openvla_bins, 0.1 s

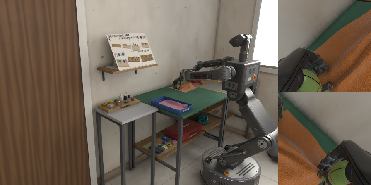R 564 -129 2482, 1 95 31, -75 -20 63, 0, tips 15 37 125, 22 51 126, 4 51 127, -13 47 122, -28 49 110. L 417 -45 2386, -1 95 31, 57 26 -78, 26, tips 15 -28 123, 21 -68 125, 4 -69 125, -13 -66 122, -27 -68 110. Base. Camera 711, 0 -95 -31

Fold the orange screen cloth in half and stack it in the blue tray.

128 128 128 128 128 128 0 128 128 128 128 128 128 128 128 128 128 128 128 128 128 128 127 128 129 128 128 128 18 128 127 128 128 129 128 128 129 128 128 128 128 128 128 128 128 128 128
